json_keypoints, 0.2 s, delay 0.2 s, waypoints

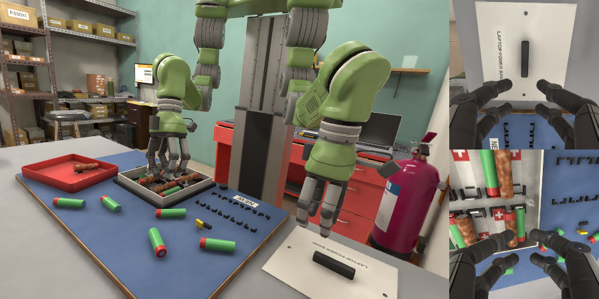R 527 73 85, 22 21 -95, 1 98 22, 19, tips 18 -20 146, 18 15 145, -18 15 145, -18 -15 146. L 471 424 88, 0 0 -100, 100 -2 0, 31, tips 19 24 147, 18 -24 147, -18 -24 146, -18 24 146. Base. Camera 878 488 314, -78 -55 -28, -59 80 9
{"right": {"points": [501.3, 47.7, 199.5, 527.1, 53.9, 80.9, 527.5, 91.9, 89.3], "thumb": [18.3, -19.7, 145.8], "index": [18.4, 15.2, 145.5], "middle": [-18.4, 15.3, 145.3], "ring": [-18.4, -15.4, 145.5]}, "left": {"points": [471.0, 423.9, 208.3, 496.3, 423.3, 88.2, 445.2, 424.1, 88.4], "thumb": [18.7, 23.5, 146.7], "index": [18.4, -23.6, 146.6], "middle": [-18.4, -23.8, 146.3], "ring": [-18.4, 23.7, 146.1]}, "base": [0.0, 0.0, 0.000]}

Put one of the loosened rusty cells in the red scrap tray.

{"right": {"points": [512.5, 41.3, 196.4, 525.1, 46.8, 75.1, 525.6, 89.7, 85.1], "thumb": [18.3, -19.8, 146.2], "index": [18.4, 20.0, 146.3], "middle": [-18.4, 20.3, 146.1], "ring": [-18.4, -20.1, 146.3]}, "left": {"points": [471.2, 423.6, 208.3, 496.0, 423.4, 88.2, 445.6, 423.8, 88.4], "thumb": [18.7, 23.2, 146.3], "index": [18.4, -23.7, 146.5], "middle": [-18.4, -23.5, 146.1], "ring": [-18.4, 23.3, 146.0]}, "base": [-0.1, 0.1, 0.001]}
